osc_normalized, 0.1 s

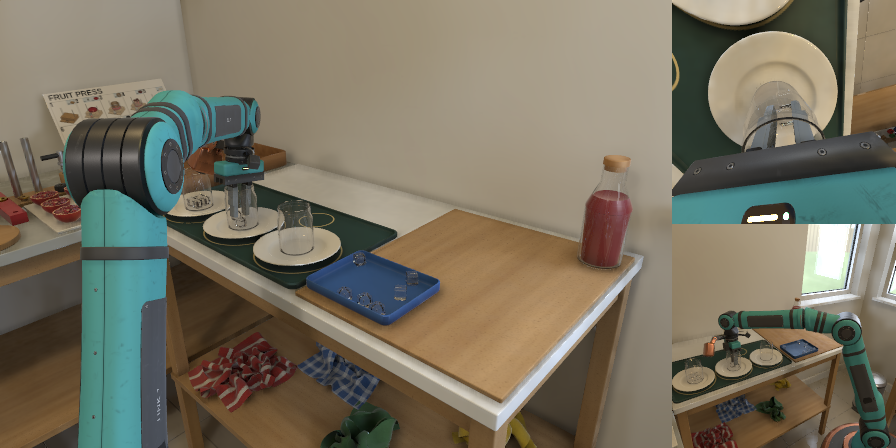R 690 435 54, -14 0 -99, -98 13 14, 21. Camera -60 -451 500, 72 57 -40, 61 -79 -4

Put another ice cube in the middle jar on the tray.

[0.004, 0.007, 0.000, 0.041, -0.003, -0.013, 0.67]
